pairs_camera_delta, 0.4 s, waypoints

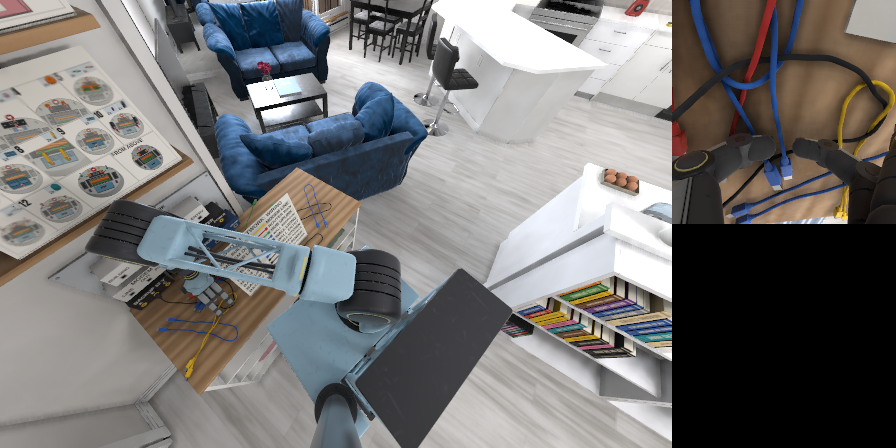R -595 340 1051, 2 74 68, 86 34 -39, 18, tips 0 -21 158, 30 125 157, 0 20 160, -30 125 157. Base. Camera 1898, 0 -54 -84

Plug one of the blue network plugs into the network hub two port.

position x=+13 y=+6 z=-3 rotation rx=+0.1 ry=-0.1 rz=+0.1 grip=+1 thumb thumb_x=+0 thumb_y=-1 thumb_z=+0 index index_x=+0 index_y=+0 index_z=+0 middle middle_x=+0 middle_y=+0 middle_z=+0 ring ring_x=+0 ring_y=+1 ring_z=+0 | base forward=+0 left=+0 turn_left=-0.1
